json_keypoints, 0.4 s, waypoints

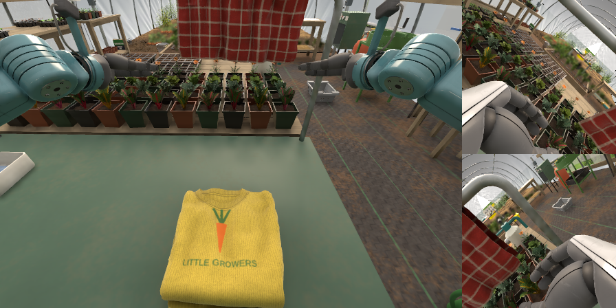R 706 -188 305, 60 77 -22, 73 -63 -26, 30, tips 15 24 124, 21 69 126, 4 69 125. L 702 200 305, 62 -76 -22, -71 -65 26, 30, tips 15 -24 125, 21 -69 125, 4 -70 125. Base. Head 0 40. Camera 205 0 451, 77 0 -64, 0 -100 0
{"right": {"points": [634.6, -280.6, 331.9, 687.9, -172.1, 311.8, 724.1, -203.7, 298.8], "thumb": [15.0, 24.5, 124.3], "index": [21.1, 69.3, 125.5], "middle": [3.8, 69.2, 125.2]}, "left": {"points": [627.7, 290.8, 331.6, 684.1, 183.7, 311.9, 719.5, 216.5, 298.8], "thumb": [15.1, -24.4, 124.6], "index": [21.1, -69.2, 125.5], "middle": [4.2, -69.6, 125.4]}, "base": [0.0, 0.0, 0.000], "head": [0.000, 0.699]}

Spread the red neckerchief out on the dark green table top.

{"right": {"points": [711.5, -286.6, 328.9, 765.7, -178.6, 308.7, 801.3, -210.1, 295.8], "thumb": [15.2, 24.4, 124.4], "middle": [3.8, 69.5, 125.2]}, "left": {"points": [725.8, 245.7, 337.3, 781.7, 138.6, 317.2, 816.9, 170.8, 304.2], "thumb": [15.2, -24.1, 124.6], "index": [21.1, -69.3, 125.5], "middle": [4.3, -69.7, 125.3]}, "base": [0.1, -0.3, 0.000]}
